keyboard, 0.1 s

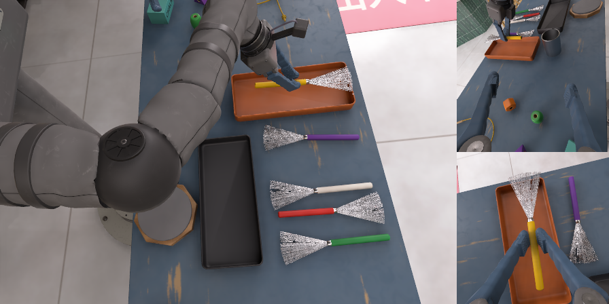R 87 599 414, 51 86 0, 2 0 -100, 13. L -187 520 649, 48 56 -68, -86 44 -25, 124. Camera 1484, -10 93 37, 99 11 0

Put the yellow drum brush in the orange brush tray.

R> f4 w7 x12
